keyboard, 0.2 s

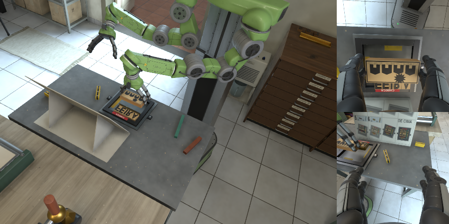R -253 869 1182, -15 60 -78, -98 0 19, 126, tips 18 -74 147, 18 74 147, -18 74 146, -18 -74 147. L -45 925 930, 11 98 15, 90 -3 -44, 126, tips 18 74 147, 18 -74 147, -18 -69 148, -18 69 148. Base. Camera 1007, 10 74 67, 99 -14 0

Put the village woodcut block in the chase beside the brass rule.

L> s1
